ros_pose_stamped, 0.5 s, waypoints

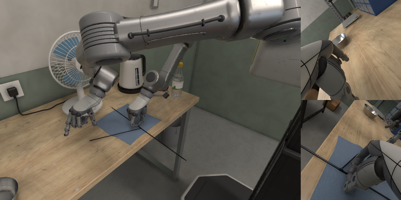R 486 269 3, 1 3 -100, 12 99 3, 0, tips 19 46 122, 20 59 123, 7 48 68, -11 46 60. L 593 494 67, -1 17 -98, 3 -98 -17, 73, tips 9 10 133, 16 -112 134, 6 -47 80, -11 -43 71. Camera 20 756 550, 54 -67 -51, -76 -65 4
right_pose: {position: {x: 0.4860, y: 0.2693, z: 0.0032}, orientation: {x: 0.058, y: 0.998, z: 0.017, w: 0.002}}
right_gripper: {position: 0.0000}
right_thumb: {thumb_x: 0.0189, thumb_y: 0.0456, thumb_z: 0.1220}
right_index: {index_x: 0.0202, index_y: 0.0591, index_z: 0.1230}
right_middle: {middle_x: 0.0069, middle_y: 0.0484, middle_z: 0.0677}
right_ring: {ring_x: -0.0106, ring_y: 0.0462, ring_z: 0.0604}
left_pose: {position: {x: 0.5929, y: 0.4937, z: 0.0666}, orientation: {x: -0.996, y: -0.015, z: 0.001, w: 0.087}}
left_gripper: {position: 0.0729}
left_thumb: {thumb_x: 0.0088, thumb_y: 0.0097, thumb_z: 0.1330}
left_index: {index_x: 0.0164, index_y: -0.1122, index_z: 0.1342}
left_middle: {middle_x: 0.0062, middle_y: -0.0466, middle_z: 0.0804}
left_ring: {ring_x: -0.0108, ring_y: -0.0434, ring_z: 0.0711}

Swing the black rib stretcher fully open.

right_pose: {position: {x: 0.4859, y: 0.2692, z: 0.0007}, orientation: {x: 0.058, y: 0.998, z: 0.017, w: 0.002}}
right_thumb: {thumb_x: 0.0198, thumb_y: 0.0561, thumb_z: 0.1177}
right_index: {index_x: 0.0215, index_y: 0.0490, index_z: 0.1178}
right_middle: {middle_x: 0.0069, middle_y: 0.0484, middle_z: 0.0676}
right_ring: {ring_x: -0.0106, ring_y: 0.0454, ring_z: 0.0610}
left_pose: {position: {x: 0.5929, y: 0.4974, z: 0.0543}, orientation: {x: -0.996, y: -0.015, z: 0.001, w: 0.087}}
left_gripper: {position: 0.0731}
left_thumb: {thumb_x: 0.0091, thumb_y: 0.0100, thumb_z: 0.1330}
left_index: {index_x: 0.0164, index_y: -0.1122, index_z: 0.1346}
left_middle: {middle_x: 0.0062, middle_y: -0.0466, middle_z: 0.0805}
left_ring: {ring_x: -0.0108, ring_y: -0.0435, ring_z: 0.0707}
